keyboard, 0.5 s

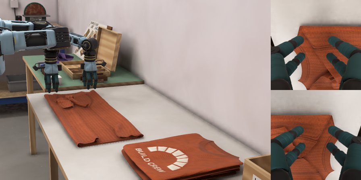R -417 545 1861, 0 100 -1, -39 1 92, 43, tips 19 -29 131, 19 30 131, -19 30 131, -19 -29 131. L -229 544 1940, 0 100 0, 39 0 -92, 43, tips 19 30 131, 19 -29 131, -19 -29 131, -19 30 131. Base. Camera 599, 1 28 96, 100 -3 0

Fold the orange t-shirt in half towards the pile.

R> f25 w1 L> a2 f26 w2
